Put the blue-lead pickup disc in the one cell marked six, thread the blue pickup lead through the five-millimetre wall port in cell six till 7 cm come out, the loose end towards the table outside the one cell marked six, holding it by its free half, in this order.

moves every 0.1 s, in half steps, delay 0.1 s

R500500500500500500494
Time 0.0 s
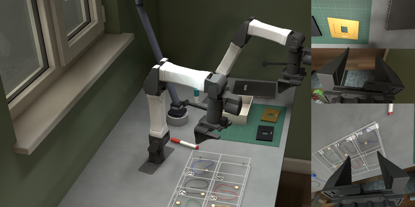C530 R524769649500600501550499587075 L625781759498600500550501586075

R500506500500490497500
R503514500500474494493
R501520499500462494500
R500522500498456493494
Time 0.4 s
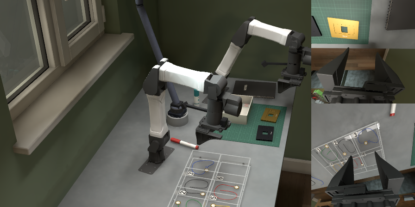C530 R524770649502600501540499592062 L625781759498600500550501586075

R500522500498456493500
R501524499500458492494
R503524497500458492500
R501524499498458493493
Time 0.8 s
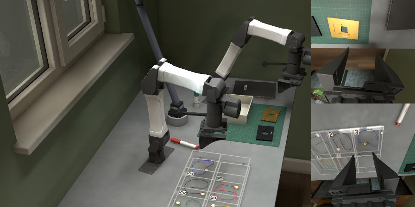C530 R524775648505600501512498599050 L625781759498600500550501586075

R503522500498458493500
R504524498500458494494
R503524497501456493500
R501524499500456492494
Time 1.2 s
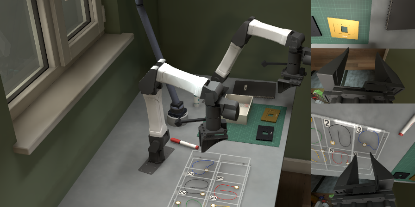C530 R525779647508600502488499599037 L625781759498600500550501586075

R501524499498456493500
R501524499498458493493
R503524497498460493500
R501524496500460492494
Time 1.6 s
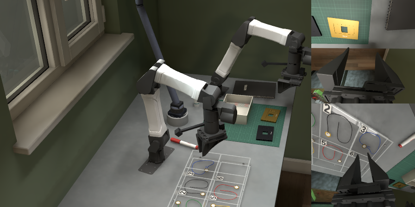C530 R525784646511599504460501592024 L625781759498600500550501586075

R501524496500460492500
R501524496498460493500
R498532496500464494500
R497548497501470499500
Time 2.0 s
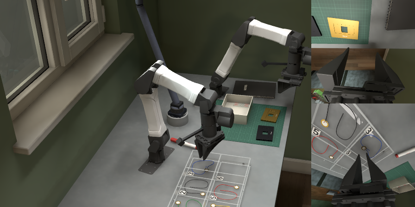C530 R525789645514599506434504575018 L625781759498600500550501586075

R499560499501476499500
R500566500501480499497
R500554500501486499497
hold
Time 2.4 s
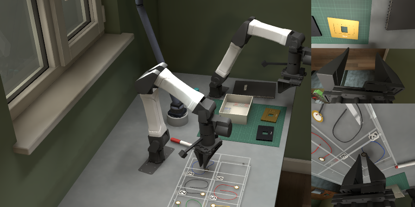C530 R525799645514599508424505565015 L625781759498600500551501586075

R499512501
hold
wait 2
R500516506
R502528510503498500500
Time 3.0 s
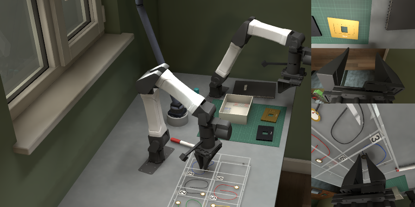C530 R525802645514599509422506563015 L625781759498600500550501586075

R502532510
R500526508
R500518506
hold
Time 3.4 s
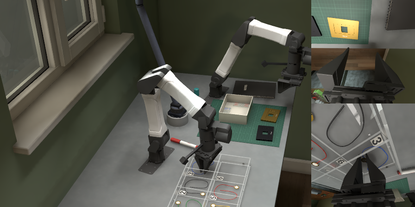C530 R526806646515598509422506562015 L625781759498600500550501586075

R499512504501500501497
hold
R496512507501500501497
hold
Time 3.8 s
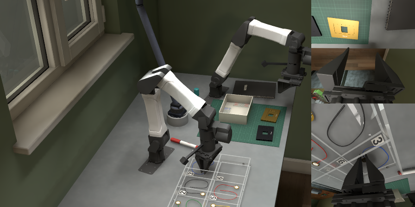C530 R526806645515598508422507562012 L625781759498600500550501586075

R495512509503500503497
hold
hold
hold
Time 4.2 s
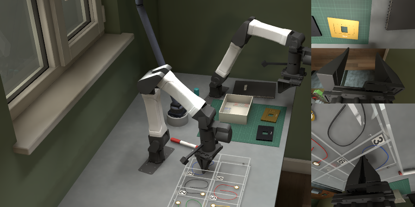C530 R526806645515598508422507562001 L625781759498600500550501586075

hold
hold
R486502506
R478492507503500500500
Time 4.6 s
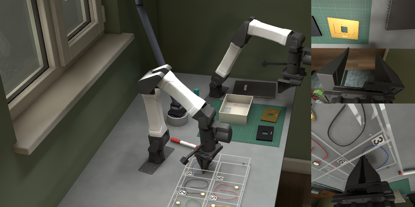C530 R526806645515598508422507562001 L625781759498600500550501586075

R468484509
R468474509
R479446503498502496500
R490422499496502496500
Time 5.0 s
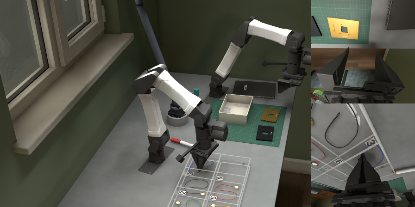C530 R521803646515598509422506562001 L625781759498600500550501586075

R503420500490506496500
R507434501484512497500
R506444503483516498500
R507442501483518495500
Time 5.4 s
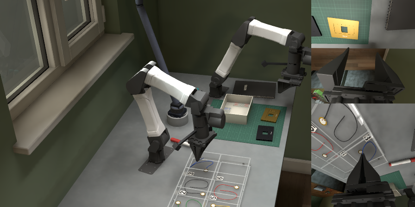C530 R520790647516599503425511565001 L625781759498600500550501586075

R510426504485522487500
R512410505489526477500
R512400505494528471500
R507398507496528469500
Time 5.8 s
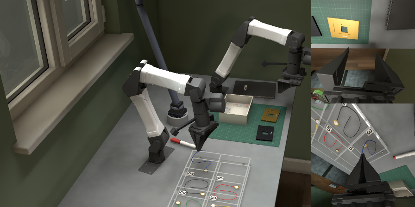C530 R522777647523597491437522574001 L625781759498600500550501586075

R509400508498528469500
R512400508500528467500
R516406509503528470500
R516408512504526471500
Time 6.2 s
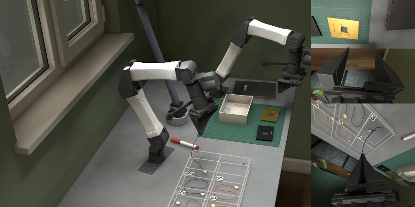C530 R524760648538591484455533583001 L625781759498600500550501586075

R513406509506524470500
R512404508507524468500
R510404507510524468500
R513410506513522471500
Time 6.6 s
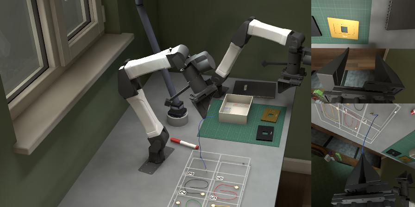C530 R528739650555581478481537591001 L625781759498600500550501586075

R521434503513518479500
R534460498514514488500
R551482492515512495500
R565490488518512495500
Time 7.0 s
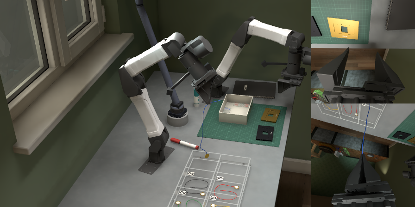C530 R533726651564573477498532595001 L625781759498600500550501586075

R569498489518514498500
R566498490518514498500
R562500491517514499500
R552502493516512501500
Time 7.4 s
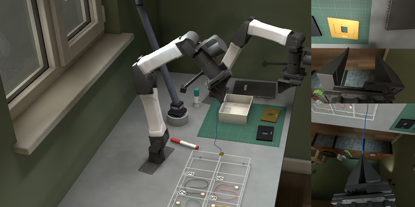C530 R546725648564574480507521598001 L625781759498600500550501586075

R546504493514512502500
R542504495513510501500
R535504494510508501500
R525504496509506502500
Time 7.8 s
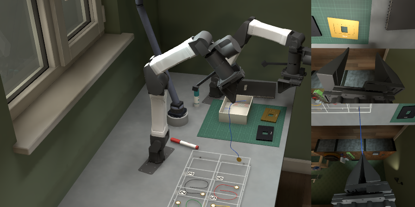C530 R555725647563575482514512598001 L625781759498600500550501586075

hold
R504502498
R501502499503502500500
R501502499
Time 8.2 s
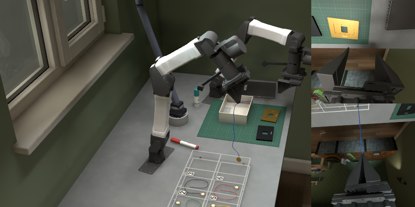C530 R559725646562576483516509598001 L625781759498600500550501586075

hold
hold
hold
hold
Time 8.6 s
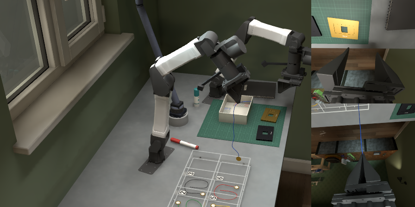C530 R559725646562576483517509598001 L625781759498600500550501586075

hold
hold
hold
hold
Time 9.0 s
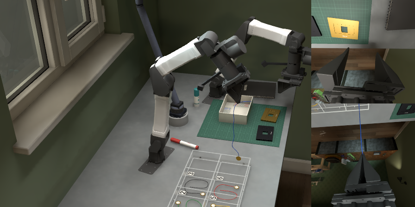C530 R559725646562576483517509598001 L625781759498600500550501586075

hold
hold
hold
R497530503508504500500
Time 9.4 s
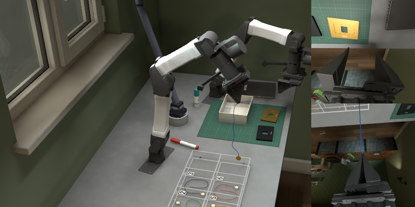C530 R559725646562576483517509598001 L625781759498600500550501586075

R493558507516506501500
R488570508517506502500
R489560501514504499500
R486556482513504498500
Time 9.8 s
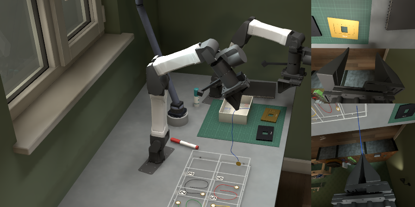C530 R558735647560579487519502598001 L625781759498600500550501586075

R480560466513504501500
R476564454514502502500
R475568453516502501500
R477576466518504500500
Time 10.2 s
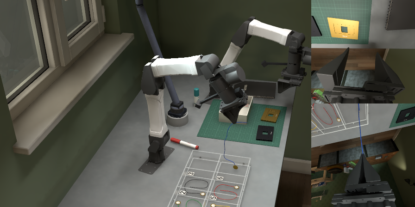C530 R554747641559580493521493597001 L625781759498600500550501586075

R482586484520506502500
R489600501523508504500
R495610512524508506500
R497612516524508506500
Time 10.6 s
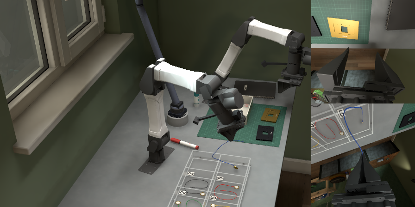C530 R551765637557582502525481595001 L625781759498600500550501586075

R497610516523508504500
R495608514522508506500
R496606513520506505500
R503590511513502504500
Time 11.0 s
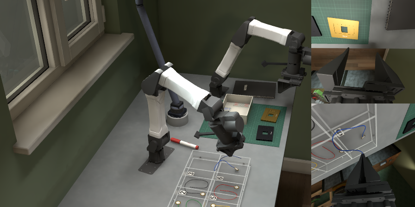C530 R550785640555583511530469590001 L625781759498600500550501586075

R508572510
R510560504503500503500
R510558504
R506540505
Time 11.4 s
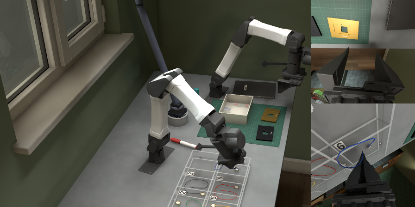C530 R552799640554583514531465588001 L625781759498600500550501586075

R500522506
hold
hold
hold
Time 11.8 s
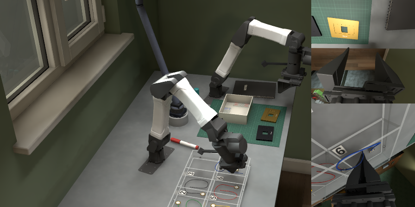C530 R553803640554583514531465588001 L625781759498600500550501586075

hold
R500506500502490513500
R503504497501480523500
R507500493500474527500
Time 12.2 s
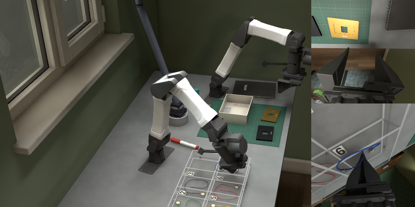C530 R553804641552584516530465589001 L625781759498600500550501586075

R505498491501474525500
R504500493503474527500
R503502494503474527500
R500502497500482518500
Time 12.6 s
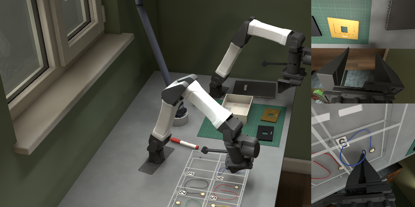C530 R554804639533591524521468592001 L625781759498600500550501586075

R499502499500492508500
hold
hold
R507512490499500501500
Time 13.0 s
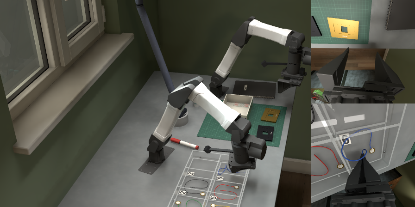C530 R554804639524593527516469594001 L625781759498600500550501586075

R508520483497502500500
R506518484
hold
hold
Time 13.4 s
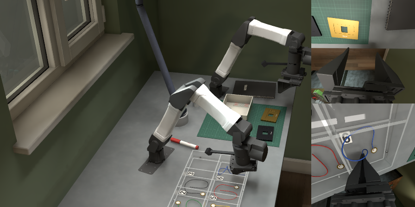C530 R555806637525593526517470594001 L625781759498600500550501586075

hold
R497510497501500501500
R494512500503500503500
R501508501
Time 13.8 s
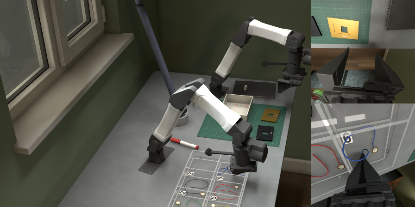C530 R554806637525593526517469594001 L625781759498600500550501586075

R511504502
R513502501
R508500500500500500500
hold
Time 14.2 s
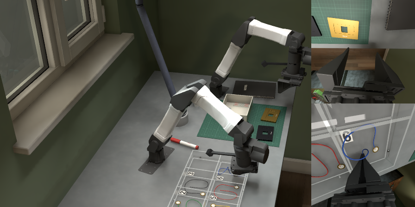C530 R555806637524593526517469594001 L625781759498600500550501586075

hold
R506500503
R509498502499500499500
R514494499489502488500
R520492496482504475500
R524492492477506466500
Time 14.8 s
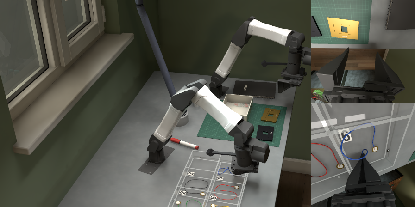C530 R556806637526593525517470594001 L625781759498600500550501586075

R531494490475506462500
R535494488474506460500
R540496488471506458500
R543498488471504455500
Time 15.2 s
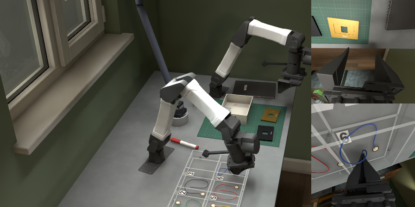C530 R557805637542590511518480596001 L625781759498600500550501586075

R545498486472502456500
R546500485478500464500
hold
hold
